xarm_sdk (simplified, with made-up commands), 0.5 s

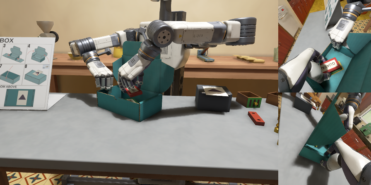R 573 -29 45, 3 10 -99, 29 95 11, 0, tips 15 35 124, 16 53 126, 7 45 63, -10 43 56, -22 41 51. L 586 95 92, -37 -15 -92, -74 65 19, 27, tips 15 -17 124, 15 -73 125, 7 -45 63, -10 -43 56, -22 -41 51. Base. Camera 1151 444 287, -83 -46 -31, -49 87 1
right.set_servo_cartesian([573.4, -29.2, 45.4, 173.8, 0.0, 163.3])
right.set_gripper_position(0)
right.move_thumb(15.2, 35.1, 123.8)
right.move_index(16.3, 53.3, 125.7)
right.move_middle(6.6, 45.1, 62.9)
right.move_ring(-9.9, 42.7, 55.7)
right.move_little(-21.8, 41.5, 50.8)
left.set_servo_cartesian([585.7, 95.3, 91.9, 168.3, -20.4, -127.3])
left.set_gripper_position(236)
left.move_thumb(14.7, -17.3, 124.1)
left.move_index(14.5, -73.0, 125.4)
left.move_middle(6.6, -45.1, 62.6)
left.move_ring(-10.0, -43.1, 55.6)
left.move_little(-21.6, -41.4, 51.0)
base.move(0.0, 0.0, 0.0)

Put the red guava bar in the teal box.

right.set_servo_cartesian([573.9, -29.4, 40.6, 174.1, -0.2, 163.3])
right.move_thumb(17.7, 56.0, 115.8)
right.move_index(20.3, 30.6, 115.5)
right.move_middle(6.6, 45.1, 62.8)
right.move_ring(-10.1, 42.5, 55.7)
right.move_little(-21.4, 41.5, 50.9)
left.set_servo_cartesian([578.3, 91.1, 46.2, 168.3, -20.7, -127.2])
left.set_gripper_position(100)
left.move_thumb(15.4, -32.2, 121.4)
left.move_index(16.3, -57.4, 122.0)
left.move_middle(6.6, -44.6, 62.9)
left.move_ring(-10.3, -42.6, 55.7)
left.move_little(-20.9, -40.6, 51.7)
